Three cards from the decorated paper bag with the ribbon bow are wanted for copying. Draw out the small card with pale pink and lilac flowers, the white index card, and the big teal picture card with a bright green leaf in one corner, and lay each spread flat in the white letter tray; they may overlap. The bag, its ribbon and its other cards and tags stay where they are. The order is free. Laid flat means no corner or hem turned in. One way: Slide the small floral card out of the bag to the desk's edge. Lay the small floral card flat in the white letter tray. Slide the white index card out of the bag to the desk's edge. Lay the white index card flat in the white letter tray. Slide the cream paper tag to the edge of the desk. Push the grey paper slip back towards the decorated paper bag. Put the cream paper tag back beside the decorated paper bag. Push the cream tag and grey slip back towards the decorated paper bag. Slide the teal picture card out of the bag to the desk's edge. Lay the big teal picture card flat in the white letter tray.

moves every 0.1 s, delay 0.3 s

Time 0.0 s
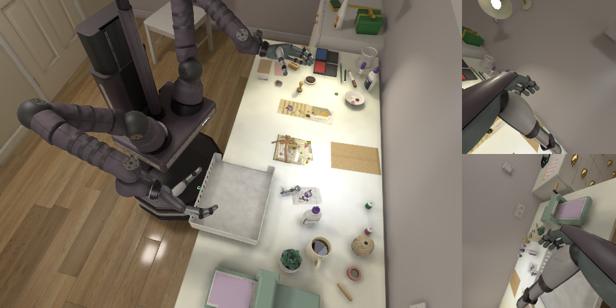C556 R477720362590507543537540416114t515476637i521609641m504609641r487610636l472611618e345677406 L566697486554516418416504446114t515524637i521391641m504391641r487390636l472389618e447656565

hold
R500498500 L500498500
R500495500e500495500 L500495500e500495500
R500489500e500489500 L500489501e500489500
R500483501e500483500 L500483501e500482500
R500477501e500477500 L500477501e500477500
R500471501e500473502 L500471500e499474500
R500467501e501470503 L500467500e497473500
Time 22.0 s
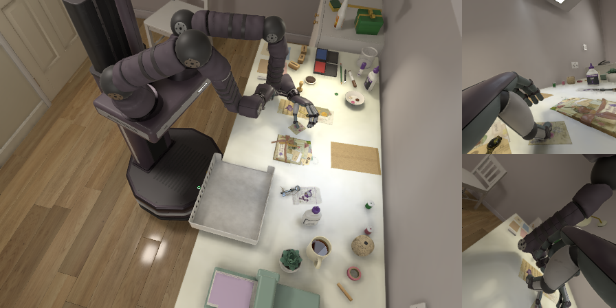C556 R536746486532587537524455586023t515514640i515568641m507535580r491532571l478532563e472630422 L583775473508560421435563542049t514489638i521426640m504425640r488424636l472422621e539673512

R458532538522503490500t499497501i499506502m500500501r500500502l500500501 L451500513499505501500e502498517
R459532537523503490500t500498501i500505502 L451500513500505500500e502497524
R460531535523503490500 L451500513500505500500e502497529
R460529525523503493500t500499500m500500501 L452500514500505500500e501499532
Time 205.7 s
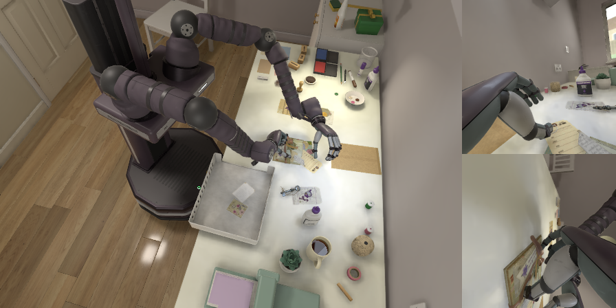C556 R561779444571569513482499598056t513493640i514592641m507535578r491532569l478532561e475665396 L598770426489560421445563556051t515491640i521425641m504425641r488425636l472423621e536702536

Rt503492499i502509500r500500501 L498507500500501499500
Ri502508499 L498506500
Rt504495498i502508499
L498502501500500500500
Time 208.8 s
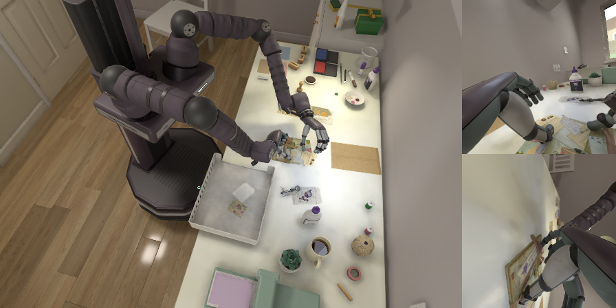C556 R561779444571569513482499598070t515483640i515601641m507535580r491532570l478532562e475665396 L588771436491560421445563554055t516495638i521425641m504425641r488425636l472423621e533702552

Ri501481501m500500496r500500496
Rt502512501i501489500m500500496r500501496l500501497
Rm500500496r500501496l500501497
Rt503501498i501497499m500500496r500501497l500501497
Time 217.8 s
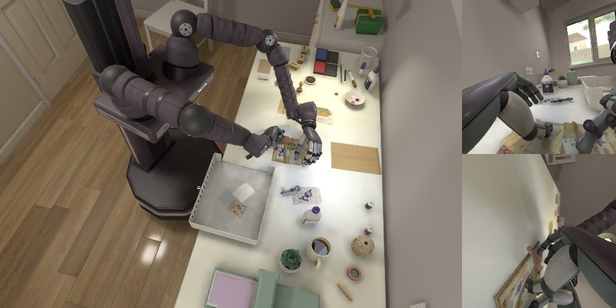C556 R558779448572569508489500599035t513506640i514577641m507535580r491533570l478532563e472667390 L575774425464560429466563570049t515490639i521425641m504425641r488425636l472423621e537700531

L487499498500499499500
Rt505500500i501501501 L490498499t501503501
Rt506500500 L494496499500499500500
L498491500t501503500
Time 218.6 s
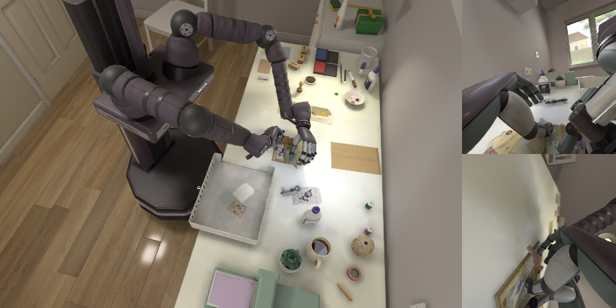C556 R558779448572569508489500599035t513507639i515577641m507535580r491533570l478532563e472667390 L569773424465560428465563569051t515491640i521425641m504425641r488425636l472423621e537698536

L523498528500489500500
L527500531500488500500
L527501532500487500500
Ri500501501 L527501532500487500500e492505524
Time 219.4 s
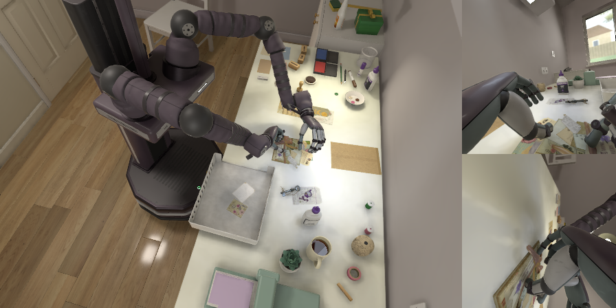C556 R558779448572569508489500599035t514506639i516577640m507535580r491533570l478532563e472666390 L583770437480560423452563561051t515491640i521425641m504425641r488425636l472423621e535696549

Rt508500500
hold
Ri500502500
hold
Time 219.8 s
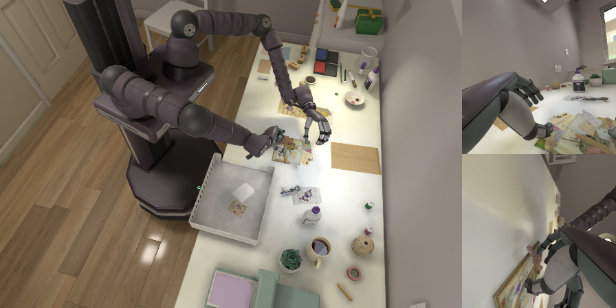C556 R558779448572569508489500599035t514506640i515577641m507535580r491533570l478532563e472666390 L591770446489560421445563555051t515491640i521425641m504425641r488425636l472423621e533698555

hold
Ri500502501 L499504501
L499509503
L499513503
Rt509500501 L499513502
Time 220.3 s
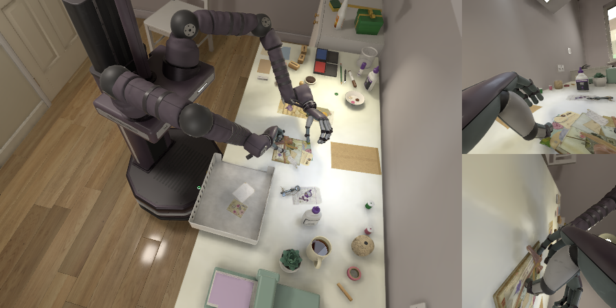C556 R558779448572569508489501599035t514506640i515577640m507535580r491533570l478532563e472666391 L593771448492560420444563553051t515491640i521425641m504425641r488425636l472423621e532698556

Ri501503500
Rt509500500 L501504499
L510502497
L521502494
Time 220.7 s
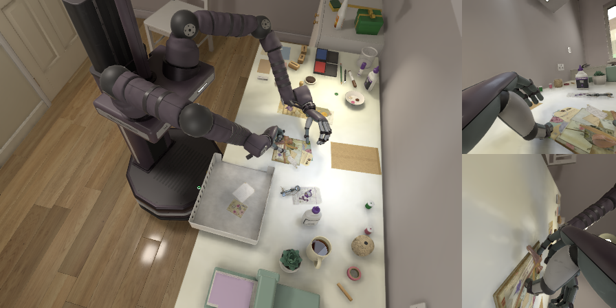C556 R558779448572569508489501599035t515506640i515577641m507535580r491533570l478532563e472666391 L593774449492560420444563553051t515491640i521425641m504425641r488425636l472423621e532700555

L530501492t496503500
L533501491
Ri500502501 L535501491t494504500e504516462
L533500491
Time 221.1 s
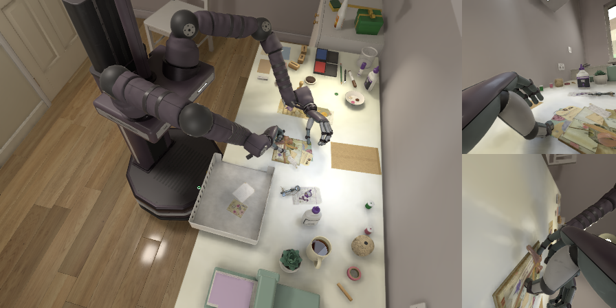C556 R558779448572569507489501599035t515507640i515578640m507535580r491533570l478532563e472666391 L596775448492560420444563553049t518489640i521425641m504425641r488425636l472423621e533701552

L523499494t493505500
R497505500501501501500 L512496496
L504490499t493505499
L501485500t494505499
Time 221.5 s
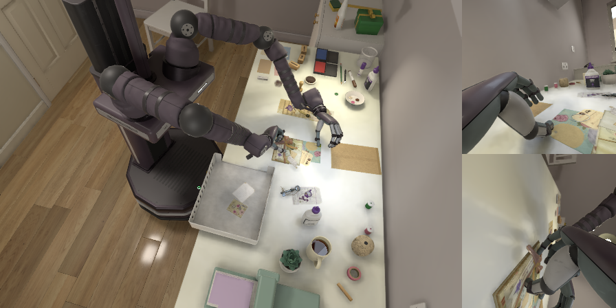C556 R558779448572569507489501599035t515507639i515577641m507535580r491533570l478532563e472666391 L607775445491560420444563553048t518488640i521425641m504425641r488425636l472423621e535705540

L500486500
L499490499t503499500
L499495500500500500500t504497501
Lt504497501
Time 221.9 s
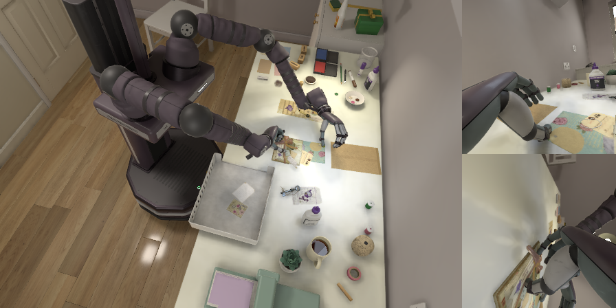C556 R558779448572569507489500599035t515507639i515577641m507535580r491533570l478532563e472666391 L610773444492560421444563553053t511493639i521425641m504425641r488425636l472423621e536704537

hold
Ri500503500
L492500496500497500500
L480502489500493500500
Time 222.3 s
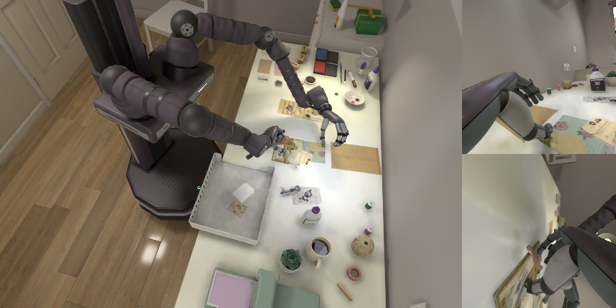C556 R558779448572569507490500599035t515507639i515577641m507535580r491533570l478532563e472666391 L610771444492560421444563553051t514491640i521425641m504425641r488425636l472423621e536702539

Ri500502500 L469504484500490500500
L465504481500489500500e483517539
L470506484500491500500
Rt509499501 L480508489
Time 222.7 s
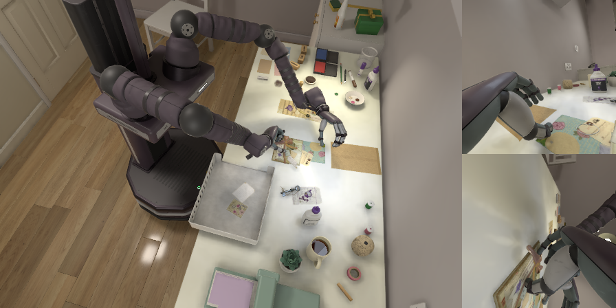C556 R558779448572569507490500599035t515507639i515578641m507535580r491533570l478532563e472666391 L607771443495560420441563551051t515491640i521425641m504425641r488425636l472423621e536702541

L490509495
hold
L500503499
Rt509499500 L505502499501499500500
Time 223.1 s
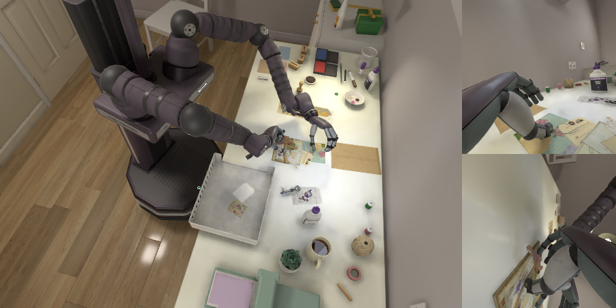C556 R558779448572569507490501599035t515506640i515578640m507535580r491533570l478532563e472666391 L599774438503560420436563545051t515491640i521425641m504425641r488425636l472423621e531707552

Ri500501501 L509501498501498500500t498503500
L512501499500497500500
L512501506500495499500t497504500
Ri501501500 L509501517500492499500t496504500
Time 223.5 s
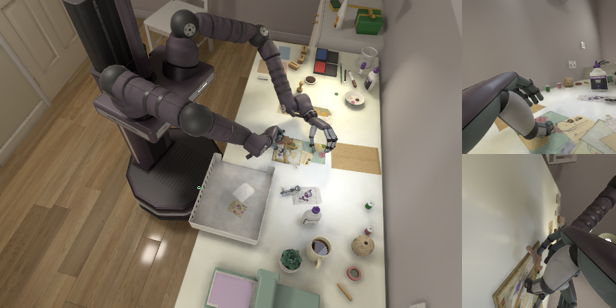C556 R558779448572569507490501599035t515506640i515578640m507535580r491533570l478532563e472666391 L599775438503560420436563545048t517488640i521425641m504425641r488425636l472423621e531708552

L507501528500490500500e483514526
L505501535500488500500t495505500e479517532
L505501538500488500500e477516532
L505501538501487500500t495506500e478513530
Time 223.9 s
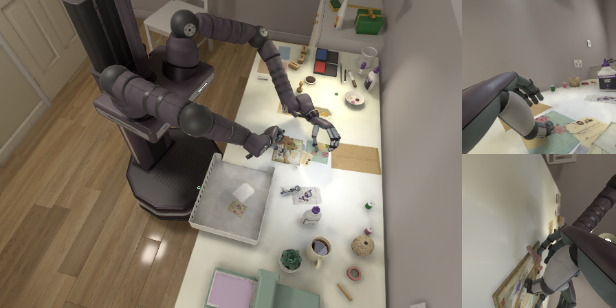C556 R558779448572569507490501599036t515506640i515578641m507535580r491533570l478532563e472666391 L604775440509560421434563540048t517488640i521425641m504425641r488425636l472423621e530710552

L504501538501487500500
L504501539501486500500t495506500
Rt510500499 L503501540501486499500t495506500
L504502541501485499500t495506500
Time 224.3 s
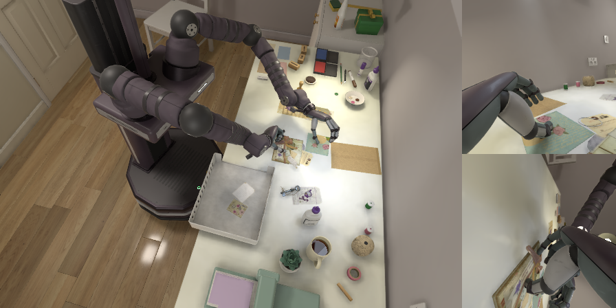C556 R558779449572569507490500599036t515506640i515578641m507535580r491533570l478532563e472666391 L606775451518560422429563532049t516489640i521425641m504425641r488425636l472423621e523715562

L503502534501488500500t495506500
L501502523
Rt509501500 Lt495506499
hold
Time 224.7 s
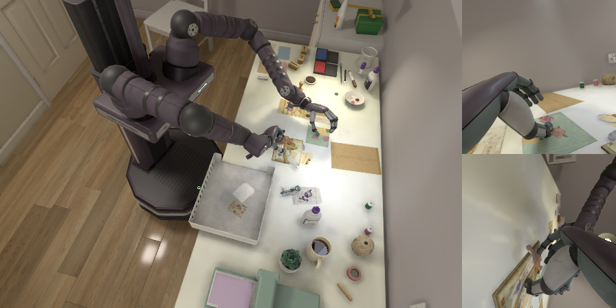C556 R558779448572569507490500599036t515506639i515578641m507535580r491533570l478532563e472666391 L608774463530560426425563520050t515490640i521425641m504425641r488425636l472423621e520713570

L500502502
Rt509501500
hold
hold
L500502501500499499500t496505499
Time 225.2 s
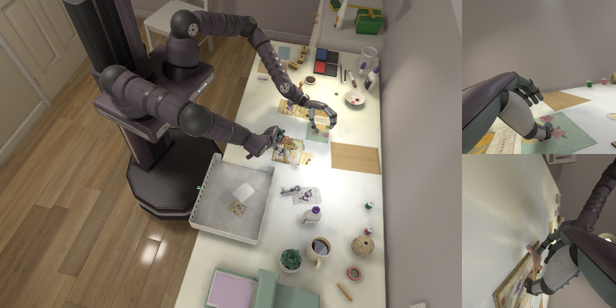C556 R558779448572569507490501599035t515507639i515578641m507535580r491533570l478532563e472666391 L609775469535560428424563516050t515490639i521425641m504425641r488425636l472423621e519711573

Ri500499500 Lt496506499
Lt496505499
L499502501
Lt496506500
hold
Lt496507500
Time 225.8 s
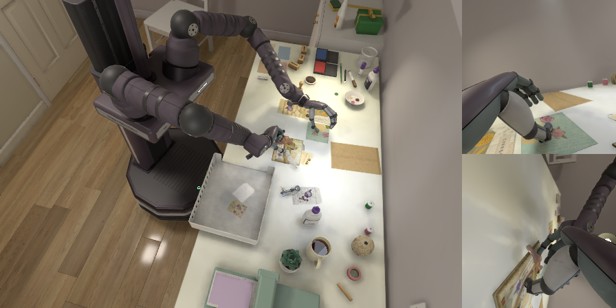C556 R558779448572569507490501599035t515507639i515578641m507535580r491533570l478532563e472666391 L609775469535560428424563515051t515491638i521425641m504425641r488425636l472423621e519711573

Lt496508499
Lt495512500
Ri500498501 Lt495512500
Lt496508499
Ri501498500 Lt496508499
Lt496508499
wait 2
